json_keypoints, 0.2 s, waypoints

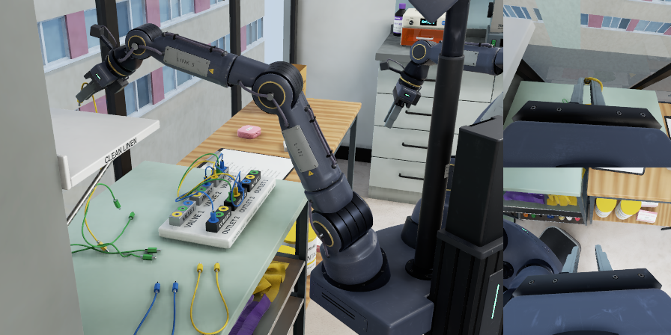R 332 -238 212, 26 26 -93, 71 -71 0, 30. L 548 592 388, 64 45 -62, 58 -82 0, 12. Base. Camera -786 1046 788, 75 -53 -40, -58 -82 -1
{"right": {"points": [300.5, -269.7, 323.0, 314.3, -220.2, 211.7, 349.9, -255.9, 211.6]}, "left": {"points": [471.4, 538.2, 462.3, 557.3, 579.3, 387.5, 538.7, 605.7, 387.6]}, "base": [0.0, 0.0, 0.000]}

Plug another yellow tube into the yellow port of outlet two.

{"right": {"points": [300.2, -269.6, 323.0, 314.2, -220.1, 211.7, 349.7, -255.7, 211.7]}, "left": {"points": [451.2, 522.5, 487.5, 534.6, 568.1, 413.5, 523.0, 584.7, 413.6]}, "base": [-0.1, 0.1, 0.000]}
